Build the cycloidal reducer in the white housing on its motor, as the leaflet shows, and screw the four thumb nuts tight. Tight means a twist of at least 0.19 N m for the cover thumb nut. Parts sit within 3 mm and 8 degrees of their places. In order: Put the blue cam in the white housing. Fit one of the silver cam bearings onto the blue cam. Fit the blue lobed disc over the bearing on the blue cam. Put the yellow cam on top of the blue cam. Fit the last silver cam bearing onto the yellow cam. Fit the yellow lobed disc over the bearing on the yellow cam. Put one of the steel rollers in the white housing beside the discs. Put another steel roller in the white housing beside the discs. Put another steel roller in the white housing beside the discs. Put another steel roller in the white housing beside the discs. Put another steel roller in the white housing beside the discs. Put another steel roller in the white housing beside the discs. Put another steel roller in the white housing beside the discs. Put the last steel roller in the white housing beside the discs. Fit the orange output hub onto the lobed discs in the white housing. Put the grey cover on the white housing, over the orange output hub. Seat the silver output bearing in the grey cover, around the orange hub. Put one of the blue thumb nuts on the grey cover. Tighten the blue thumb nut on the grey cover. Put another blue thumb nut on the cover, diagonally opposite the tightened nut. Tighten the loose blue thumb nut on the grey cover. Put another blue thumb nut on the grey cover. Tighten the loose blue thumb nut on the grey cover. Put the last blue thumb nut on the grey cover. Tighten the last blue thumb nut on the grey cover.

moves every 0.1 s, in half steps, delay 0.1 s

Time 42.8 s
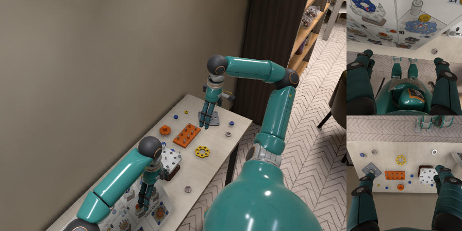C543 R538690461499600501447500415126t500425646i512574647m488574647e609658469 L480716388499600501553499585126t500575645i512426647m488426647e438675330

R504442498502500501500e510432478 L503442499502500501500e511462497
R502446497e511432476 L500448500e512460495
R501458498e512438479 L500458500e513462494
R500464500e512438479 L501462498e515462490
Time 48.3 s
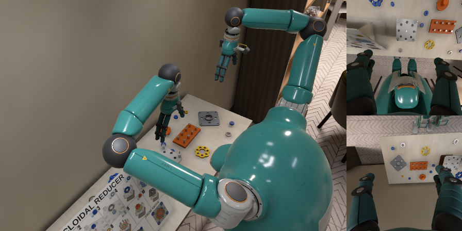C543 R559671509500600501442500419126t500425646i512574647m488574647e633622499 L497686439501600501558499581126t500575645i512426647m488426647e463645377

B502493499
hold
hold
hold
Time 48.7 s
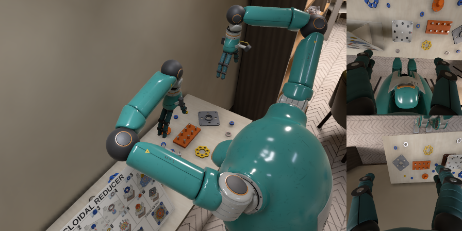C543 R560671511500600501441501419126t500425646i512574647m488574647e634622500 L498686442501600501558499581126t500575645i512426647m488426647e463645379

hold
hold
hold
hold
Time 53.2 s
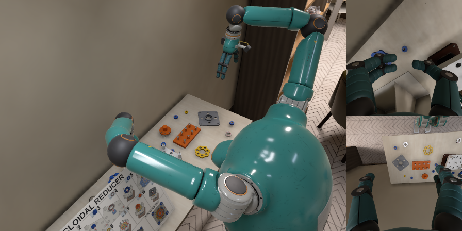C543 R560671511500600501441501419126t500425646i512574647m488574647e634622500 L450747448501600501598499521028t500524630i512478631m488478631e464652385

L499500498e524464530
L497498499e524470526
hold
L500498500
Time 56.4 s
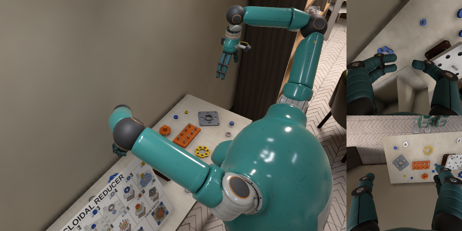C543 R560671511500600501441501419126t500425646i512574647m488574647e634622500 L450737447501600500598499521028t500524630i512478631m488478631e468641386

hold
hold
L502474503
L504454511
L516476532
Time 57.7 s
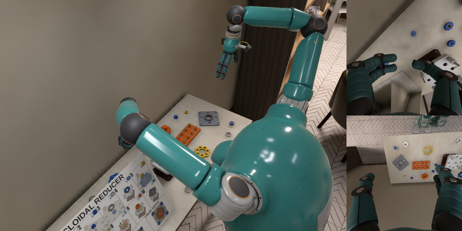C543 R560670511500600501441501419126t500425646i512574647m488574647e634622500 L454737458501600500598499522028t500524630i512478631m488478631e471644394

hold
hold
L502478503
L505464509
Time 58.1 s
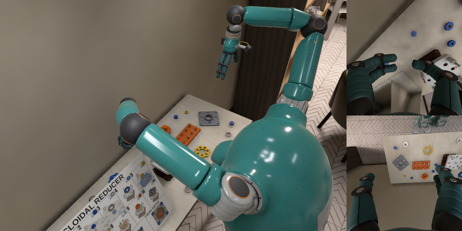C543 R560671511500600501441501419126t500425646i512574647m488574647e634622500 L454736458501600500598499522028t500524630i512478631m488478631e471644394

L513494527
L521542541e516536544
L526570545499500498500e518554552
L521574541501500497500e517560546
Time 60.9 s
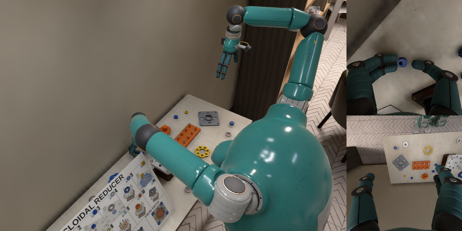C543 R560671511500600501441501419126t500425646i512574647m488574647e634622500 L460769470500600500598500522025t500522629i512480631m488480631e478671409

Lt500497500i500505500m500505500
Lt500497500i500505500m500505500
Lt500497500i500505500m500505500
Lt500497500i500505500m500505500
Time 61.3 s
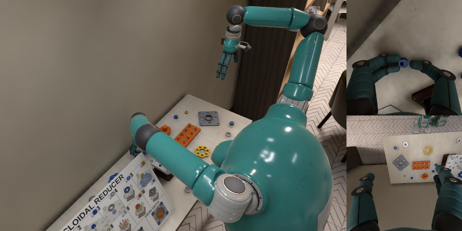C543 R560671511500600501441501419126t500425646i512574647m488574647e634622500 L460769470500600500598500522014t500518629i512487631m488486631e478671409

Lt500496500i500505500m500505500
Lt500501500i500502500m500501500
Lt500499499i500501499m500501499
L500500500t500498498i500501498m500502498
L500486500t500496499i500502499
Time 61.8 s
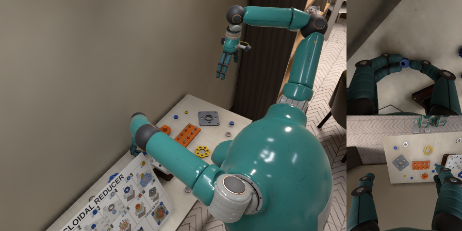C543 R560671511500600501441501419126t500425646i512574647m488574647e634622500 L460769470500600500598500521012t500518629i512489631m488488631e477671409

L500468500
L499444498500496500500
L505426493500490500500
L518416483500480500500e499414482
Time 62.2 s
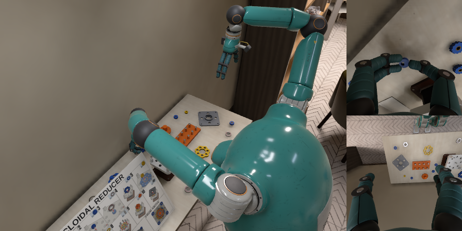C543 R560670511500600501441501419126t500425646i512574647m488574647e634622500 L460758469500600500597500525011t500516629i512488631m488488631e476662407

L531416473500472500500e506402478
L546422463499468498500
L558434453499466498500
L563440448497466499500
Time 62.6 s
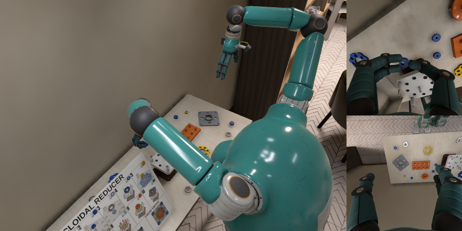C543 R560671511500600501441501419126t500425646i512574647m488574647e634622500 L470741462500600500589500546011t500516629i512488631m488488631e478640401

L565444449499466498500
L569456447499466498500
L569472447500468500500e539434483
L553512460500474500500e532466505
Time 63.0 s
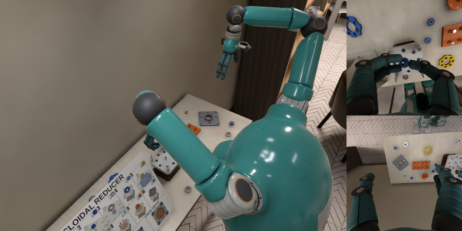C543 R560670511500600501441501419126t500425646i512574647m488574647e634622500 L483731452501600500577500564011t500516629i512488631m488488631e482627396

L533550477499480498500e518504524
L513560490
L502542499
L502526499
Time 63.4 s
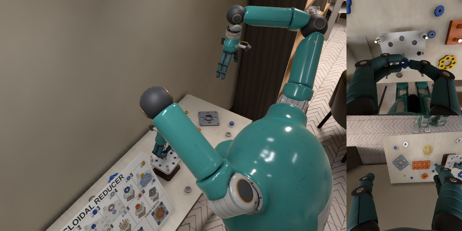C543 R560671511500600501441501419126t500425646i512574647m488574647e634622500 L490741447501600499568500573011t500516629i512488631m488488631e487626400

L500508500500500500500
L500500500
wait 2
Lt500498499i500503498m500503499
hold
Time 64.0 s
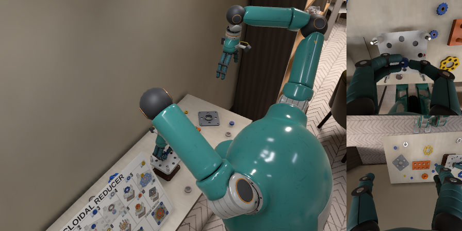C543 R560670511500600501441501419126t500425646i512574647m488574647e634622500 L490742447501600499568500573011t500516629i512488631m488488631e487626400

hold
L500500500499500503500
L502502499498502505500
L502506499497502506500e502506508
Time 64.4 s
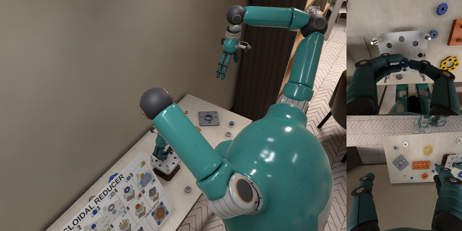C543 R560670511500600501441501419126t500425646i512574647m488574647e634622500 L490742447500600499568501573011t500517629i512489631m488488631e488626401

L499510498
L499512498
L500510500
L501510502
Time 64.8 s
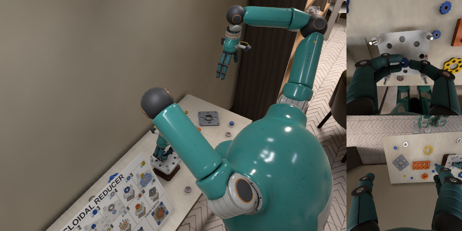C543 R560670511500600501441501419126t500425646i512574647m488574647e634622500 L490744447498600498569503572011t500517629i512489631m488488631e488628402

L501510502
L500510500
L500510500
L500508500
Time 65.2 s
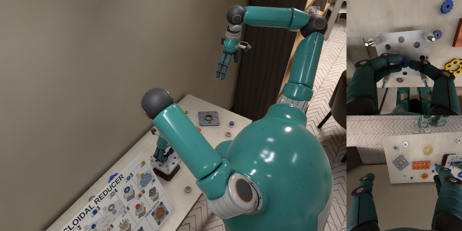C543 R560670511500600501441501419126t500425646i512574647m488574647e634622500 L490746447498600498569503572011t500517629i512488631m488488631e487629403

L502508499
L502510499
L500508500
L500506500
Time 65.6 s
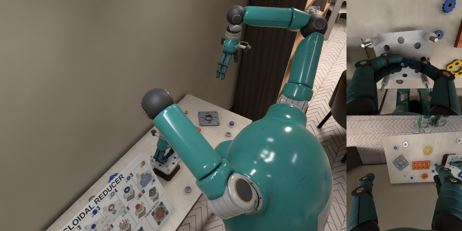C543 R560670511500600501441501419126t500425646i512574647m488574647e634622500 L490748447498600498569503573011t500516629i512488631m488488631e487630404

hold
hold
hold
Lt500499499i500502499m500502499
Lt500499500i500501500m500501500
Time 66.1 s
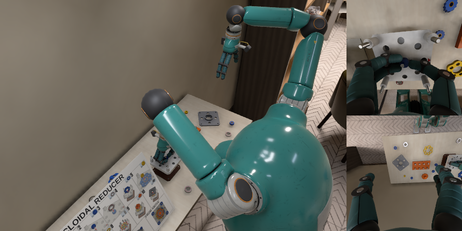C543 R560670511500600501441501419126t500425646i512574647m488574647e634622500 L490749447498600498569503573011t500517629i512488631m488488631e487631404

Lt500501500i500499500m500499500
Lt500503500i500497500m500497500
Lt500504500i500495500m500495500
Li500496500m500496500
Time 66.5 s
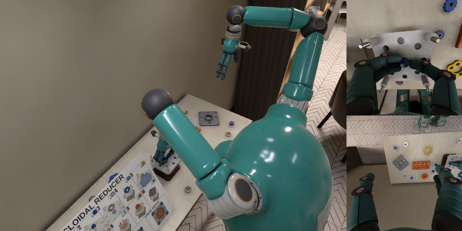C543 R560670511500600501441501419126t500425646i512574647m488574647e634622500 L490749447498600498569503573016t500519629i512486631m488486631e487630404

Lt500501500
hold
hold
Lt500499500i500498500m500499500
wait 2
L500472500t500506500i500493499m500493499
L502444496499502498500t500510500i500490499m500490499
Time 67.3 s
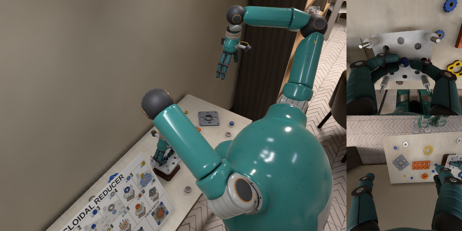C543 R560671511500600501441501419126t500425646i512574647m488574647e634622500 L490748447498600497569503572020t500520629i512482631m488482631e487629403

L512426484501512497500i500491500
L524428470501524497500m500494500
L542456449501532497500
L557492431501538497500
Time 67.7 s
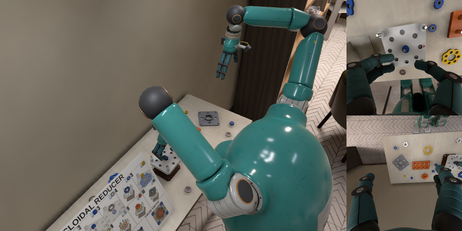C543 R560670511500600501441501419126t500425646i512574647m488574647e634622500 L493734443499600499575502566038t500529629i512473631m488473630e487621395

L563518425501540497500
L562530426501540497500
L556546432500540496500e503508514
L549560440498538497500e483536526
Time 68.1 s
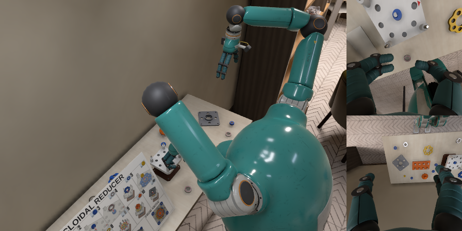C543 R560671511500600501441501419126t500425646i512574647m488574647e634622500 L506736428500600501591500541040t500530629i512472631m488472630e491614392

L536572459498532497500e467562535
L520574479501524497500e459576533
L509564492501512497500e467568528
L504544500e481546520
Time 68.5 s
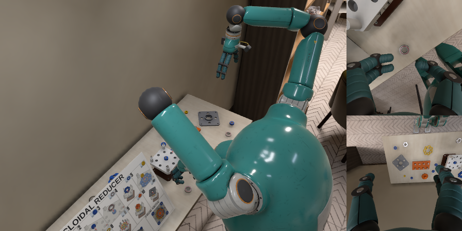C543 R560671511500600501441501419126t500425646i512574647m488574647e634622500 L514753418502600500599498517040t500530629i512472631m488472630e484630400

L501522502e492524509
Le497508502
hold
hold
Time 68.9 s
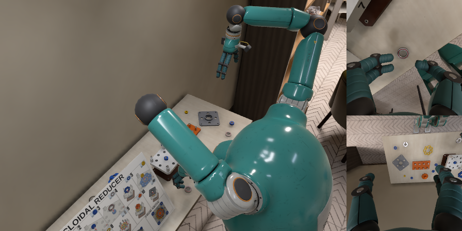C543 R560671511500600501441501419126t500425646i512574647m488574647e634622500 L514757418503600500599497517040t500530629i512472631m488472630e483633401

hold
L500516500501502502500
L500534500
L500542500
L500542500499500503500
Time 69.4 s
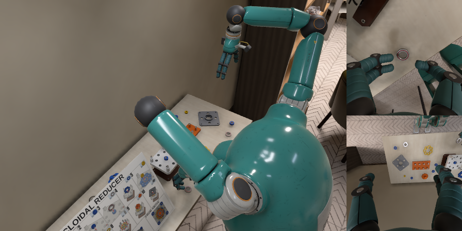C543 R560671511500600501441501419126t500425646i512574647m488574647e634622500 L514762418502600500599498516040t500530629i512472631m488472630e481639403

L500536500e497536515
L500526500e499526510
L500512500e498512504
hold
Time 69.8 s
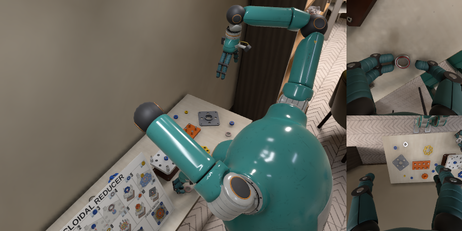C543 R560670511500600501441501419126t500425646i512574647m488574647e634622500 L514768419501600500599499516040t500530629i512472631m488472630e480644406

hold
Lt500500501
Lt500494501i500504501m500504501
hold
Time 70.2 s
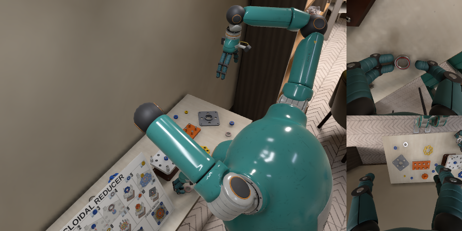C543 R560671511500600501441501419126t500425646i512574647m488574647e634622500 L514768419500600500599500516040t500529629i512472630m488472630e480645406

L499504498i500505500m500505500
Li500505500m500505500
Li500505500m500505500
Lt500499500i500505500m500505500
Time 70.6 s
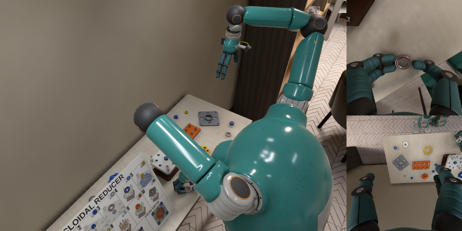C543 R560671511500600501441501419126t500425646i512574647m488574647e634622500 L514768419501600500599499516028t500524629i512478630m488478630e480645406

Lt500498500i500505500m500505500
Lt500502500i500499500m500505500
Lt500501500i500500501m500500501
Lt500498500i500501500m500501500
L502500499m500499500
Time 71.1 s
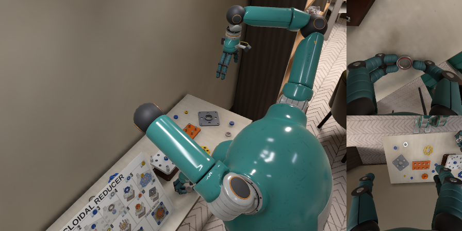C543 R560671511500600501441501419126t500425646i512574647m488574647e634622500 L514768418501600500599499516026t500525629i512480630m488482630e480645406

L500488500t500496500i500503500m500501500e491496489
L500470500e486484476
L497448499500496500500
L497428499500490500500i500503499m500503499
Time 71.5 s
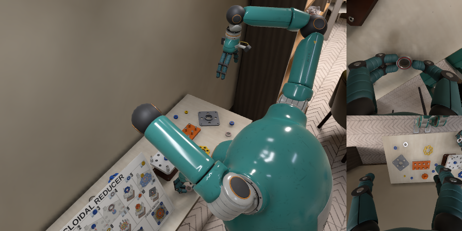C543 R560670511500600501441501419126t500425646i512574647m488574647e634622500 L514764418501600500599499516025t500523629i512481631m488481631e478640401

L498414501500476500500
L495408507500462500500
L481414523499456498500
L465426540497456499500
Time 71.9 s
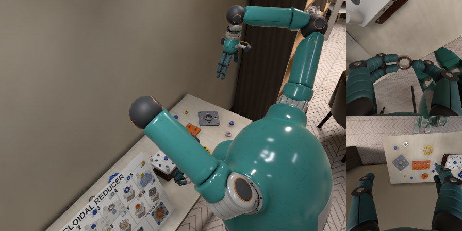C543 R560670511500600501441501419126t500425646i512574647m488574647e634622500 L513745420500600500593500536025t500523630i512481631m488481631e480625390

L452452557498456501500
L444476571500456500500e492508498
L438494577500456500500e492522514
L439502576498458501500e492528523
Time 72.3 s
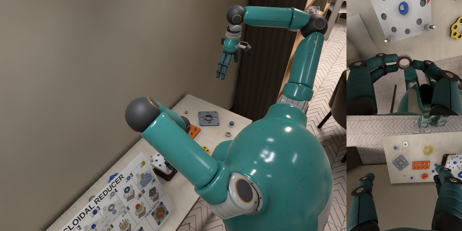C543 R560671511500600501441501419126t500425646i512574647m488574647e634622500 L502736433501600500576499565025t500523630i512481631m488481631e478625388

L446510567500466500500
L457526554500476500500
L471532535501488502500
L490534515
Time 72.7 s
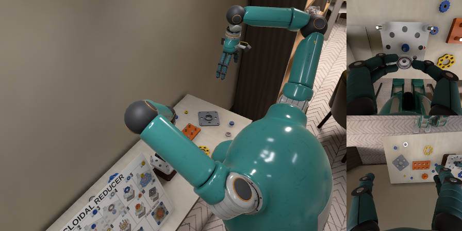C543 R560671511500600501441501419126t500425646i512574647m488574647e634622500 L491739445502600499560500580025t500523630i512481631m488481631e476632392

L498520504
L500506500
hold
hold
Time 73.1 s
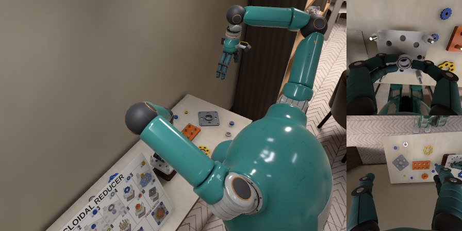C543 R560670511500600501441501419126t500425646i512574647m488574647e634622500 L490743447501600499559500581025t500523630i512481631m488481631e476635395

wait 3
L499502498502500499500
L498504497508500498500
L497506495508500498500
L498508497
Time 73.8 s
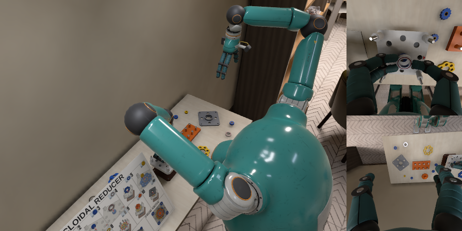C543 R560671511500600501441501419126t500425646i512574647m488574647e634622500 L490744447502600502559497581025t500523630i512481631m488481631e475635393

L500510500
L501512502
L500510500
L500510500
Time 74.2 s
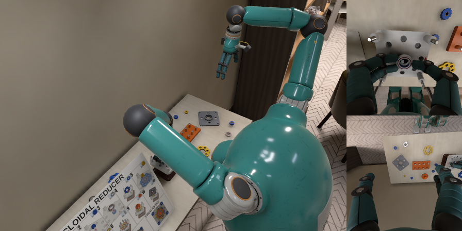C543 R560671511500600501441501419126t500425646i512574647m488574647e634622500 L490746447502600503559496581025t500523630i512481631m488481631e475636394

L500510500
L500510500
L499510498
L499508498
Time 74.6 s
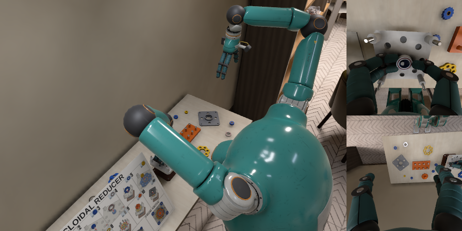C543 R560670511500600501441501419126t500425646i512574647m488574647e634622500 L490748447502600503559496581024t500523630i512481630m488482630e475637395

L500504500
hold
hold
hold
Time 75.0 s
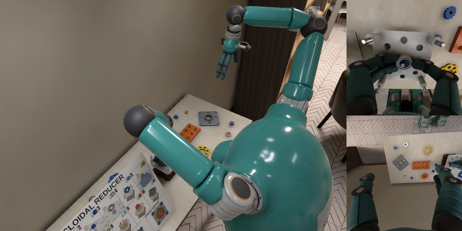C543 R560670511500600501441501419126t500425646i512574647m488574647e634622500 L490748447502600503559496581024t500523630i512481631m488482630e475638395

Lm500502500
Lt500499500i500501500m500501500
Lt500501500i500499500m500499500
Lt500502500i500498500m500498500
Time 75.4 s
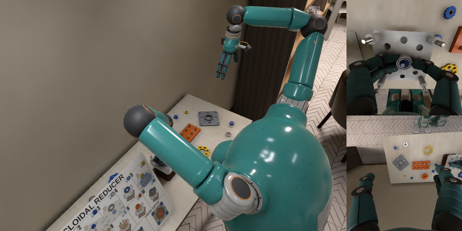C543 R560670511500600501441501419126t500425646i512574647m488574647e634622500 L490748447502600503559496581025t500523630i512481631m488481631e475638395

Lt500503500i500497500m500497500
Lt500503500i500497500m500497500
hold
Lt500501500
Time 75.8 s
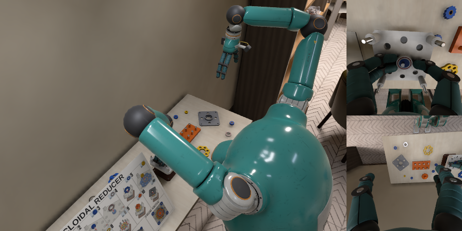C543 R560670511500600501441501419126t500425646i512574647m488574647e634622500 L490748447502600503559496581031t500527630i512478631m488478631e475638395

hold
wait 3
L500484500
L498470501
L498464501t500499500i500498500m500498500
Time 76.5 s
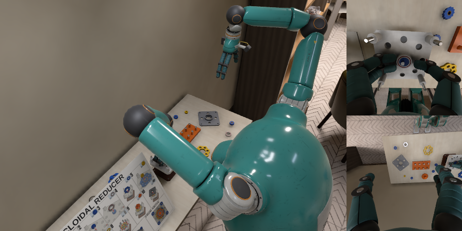C543 R560671511500600501441501419126t500425646i512574647m488574647e634622500 L490746447502600503559496581032t500527630i512477631m488478631e475637394

L500470500
L500482500
L500494500
hold
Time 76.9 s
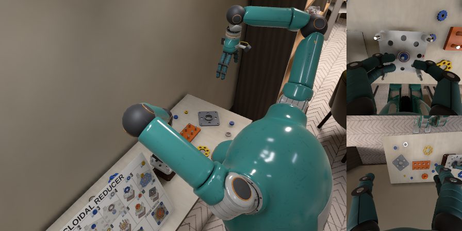C543 R560671511500600501441501419126t500425646i512574647m488574647e634622500 L489741447502600503559496581033t500526630i512475631m488476631e475633391

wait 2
Lt500505506i500494506m500494506
Lt500520514i500479514m500479514
Lt500533517i500462516m500462516
Lt500539511i500458510m500458510
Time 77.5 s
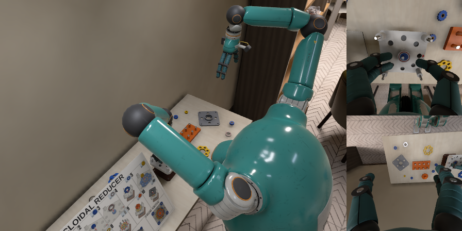C543 R560670511500600501441501419126t500425646i512574647m488574647e634622500 L489741447502600503559496581070t500544643i512456645m488456644e475633391

Lt500527503i500471502
Lt500518498i500486499m500485499
Li500496499m500496499
hold
